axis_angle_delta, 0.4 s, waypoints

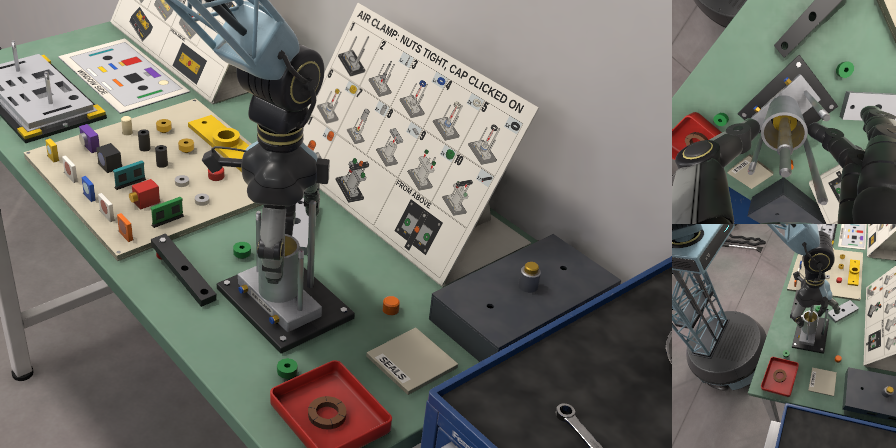R 624 -193 109, 0 0 -100, 70 71 0, 64, tips 0 -45 176, 30 105 171, 0 43 178, -30 103 172. Base. Camera -7 -1116 981, 50 63 -60, 80 -60 4

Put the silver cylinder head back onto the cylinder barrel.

position: 0.0 0.0 1.1; rotation: -0.23 0.54 -0.81 0.2; gripper: 6.6; thumb: 0.0 -0.1 0.0; index: 0.0 1.8 -1.3; middle: 0.0 0.1 0.0; ring: 0.0 2.0 -1.3
base: 0.0 0.0 0.0
